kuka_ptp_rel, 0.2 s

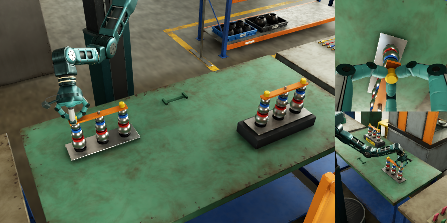R joints 76 52 64 21 -82 147, 265 -572 976, -2 -1 -100, -77 64 1, 17, tips 0 -16 136, 15 8 136, -15 9 135. Torso joints 677. Base. Camera 1148 -1167 1806, -47 63 -62, 80 60 0

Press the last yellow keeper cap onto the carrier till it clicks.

PTP_REL {A1 -0.02, A2 0.20, A3 -0.92, A4 0.02, A5 0.62, A6 -0.23}
GRIP(17.9)
SET_thumb({thumb_x 0.0, thumb_y -3.6, thumb_z 1.7})
SET_index({index_x 6.5, index_y 5.0, index_z 4.1})
SET_middle({middle_x -6.0, middle_y 4.5, middle_z 3.7})
